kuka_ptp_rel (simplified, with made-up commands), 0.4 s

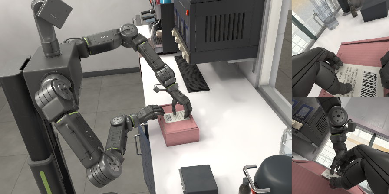R joints 33 37 -84 121 122 65 -75, 453 -7 988, 75 37 -55, 58 2 81, 28, tips 13 18 105, 18 58 105, 3 59 106, -11 59 102, -23 61 92. L joints 97 21 -121 89 79 -25 38, 556 -14 972, -7 -10 -99, -74 68 -2, 44, tips 13 -11 104, 18 -68 105, 3 -67 105, -10 -68 102, -23 -70 91. Torso joints 799. Base. Camera 337 -1069 1725, 5 86 -51, 99 -11 -8

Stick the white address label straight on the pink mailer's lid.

R: GRIP(26.5)
L: GRIP(48.5)
L: SET_middle({middle_x -0.4, middle_y -1.0, middle_z -0.2})
